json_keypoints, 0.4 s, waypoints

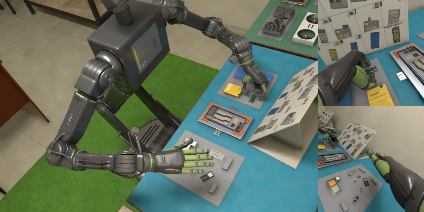R 429 -283 127, 15 46 -87, 82 43 38, 31, tips 65 98 77, 27 141 101, 4 147 108, -17 137 105, -37 118 92. L 483 160 23, 0 -41 -91, -100 0 0, 13, tips 17 -27 106, 17 -67 107, 6 -44 74, -10 -41 66, -21 -39 60. Base. Camera 750 -620 1010, -47 43 -77, 81 56 -18
{"right": {"points": [410.0, -338.4, 231.2, 407.7, -293.8, 116.9, 449.5, -271.6, 136.2], "thumb": [64.7, 97.8, 77.5], "index": [26.5, 140.7, 100.5], "middle": [4.3, 147.1, 107.8], "ring": [-16.6, 137.3, 105.2], "little": [-37.3, 117.5, 91.8]}, "left": {"points": [483.5, 208.7, 133.0, 466.4, 159.9, 23.4, 499.4, 159.9, 23.3], "thumb": [17.0, -27.3, 106.0], "index": [17.4, -66.7, 107.3], "middle": [6.2, -44.0, 74.2], "ring": [-9.6, -40.5, 66.2], "little": [-21.4, -39.1, 59.8]}, "base": [0.0, 0.0, 0.000]}

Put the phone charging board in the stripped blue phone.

{"right": {"points": [410.1, -338.3, 231.2, 420.5, -287.1, 122.8, 436.8, -278.4, 130.3], "thumb": [46.0, 70.8, 88.6], "index": [16.3, 69.3, 128.4], "middle": [4.3, 58.0, 103.3], "ring": [-12.8, 62.9, 106.9], "little": [-31.9, 71.5, 100.1]}, "left": {"points": [483.5, 208.6, 133.0, 466.4, 159.9, 23.4, 499.5, 159.8, 23.3], "thumb": [16.9, -27.2, 106.0], "index": [16.7, -66.9, 107.4], "middle": [6.1, -44.0, 74.3], "ring": [-9.7, -40.5, 66.5], "little": [-21.1, -39.1, 60.3]}, "base": [0.0, -0.1, 0.000]}
